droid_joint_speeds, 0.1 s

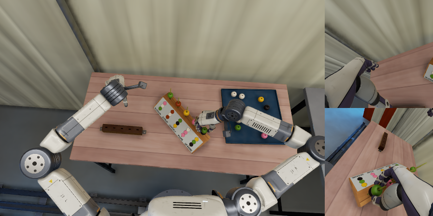R joints 93 78 -96 123 105 -58 -18, 408 -243 131, -15 -2 -99, 47 88 -9, 24, tips 15 27 124, 24 66 126, 6 65 125, -10 43 56, -22 42 51. L joints 109 31 -90 93 -106 82 -116, 615 91 306, 0 0 -100, -100 0 0, 96, tips 15 12 123, 21 -106 124, 4 -106 125, -13 -107 122, -28 -104 102. Torso joints 645. Base. Camera 128 25 1151, 40 -9 -91, -25 -97 -2

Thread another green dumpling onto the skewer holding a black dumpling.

[0.00, 0.00, 0.00, 0.00, 0.00, 0.00, 0.00, 0.90, 0.000, 0.000, 0.000, 0.000, 0.000, 0.000, 0.000, 0.000, 0.000, 0.000, 0.000, 0.000, 0.000, 0.000, 0.000, 0.00, 0.00, 0.00, 0.00, 0.00, 0.00, 0.00, 0.00, 0.000, 0.000, 0.000, 0.000, 0.000, 0.000, 0.000, 0.000, 0.000, 0.000, 0.000, 0.000, 0.000, 0.000, 0.000, 0.000, 0.000, 0.000, 0.00]
